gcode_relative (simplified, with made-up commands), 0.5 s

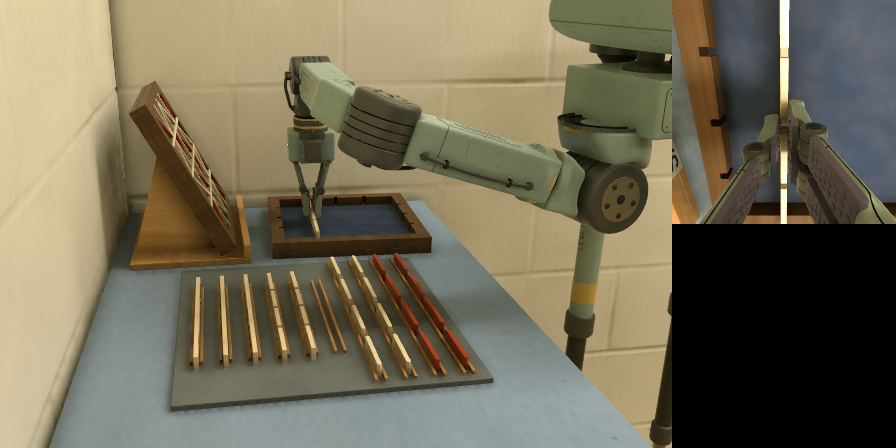R 547 -397 870, -1 -1 -100, -97 23 0, 5. Base. Camera 955 851 1281, -33 -89 -32, -94 34 0

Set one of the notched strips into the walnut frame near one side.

G91 G1 X-1.4 Y-1.6 Z-12.7 A0.0 B0.0 C0.0 S0.2
